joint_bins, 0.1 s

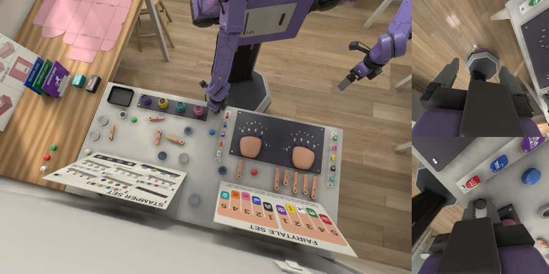R joints 152 -15 -3 131 -151 29 97, 379 -237 15, 0 0 -100, 72 -69 0, 28. L joints 155 72 37 124 74 108 -148, 400 308 165, 0 0 -100, 40 -92 0, 94. Torso joints 649. Base. Camera 793 -324 984, -29 2 -96, 14 99 -3

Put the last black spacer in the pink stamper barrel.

128 128 128 128 128 128 128 42 128 128 128 128 128 128 128 255 128 128 128 128
